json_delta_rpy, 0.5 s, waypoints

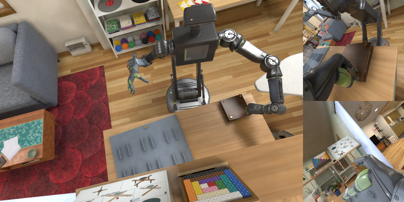R 317 -399 1210, 79 61 -8, 60 -73 32, 96, tips 15 -12 123, 21 106 124, 4 106 125, -13 107 122, -28 104 102. L 485 333 917, 1 0 -100, 56 83 1, 0, tips 16 -34 124, 16 -55 124, 7 -44 69, -10 -41 61, -22 -40 56. Base. Camera 893 -238 2226, -41 -9 -91, 9 99 -14

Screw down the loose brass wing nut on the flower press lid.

{"right": {"position": {"x": -1.7, "y": 2.5, "z": 1.0}, "rotation": {"roll": -0.1, "pitch": 0.0, "yaw": 0.0}}, "left": {"position": {"x": -3.3, "y": 3.2, "z": 16.2}, "rotation": {"roll": -0.1, "pitch": 0.3, "yaw": 58.4}, "grip": 0.07, "thumb": {"thumb_x": -0.1, "thumb_y": 3.8, "thumb_z": 0.0}, "index": {"index_x": -0.8, "index_y": -6.3, "index_z": 0.4}, "middle": {"middle_x": 0.1, "middle_y": 0.1, "middle_z": 1.0}, "ring": {"ring_x": 0.1, "ring_y": 0.0, "ring_z": 0.4}, "little": {"little_x": -0.2, "little_y": -0.2, "little_z": 0.5}}, "base": {"forward": 0.0, "left": -0.1, "turn_left": 0.1}}
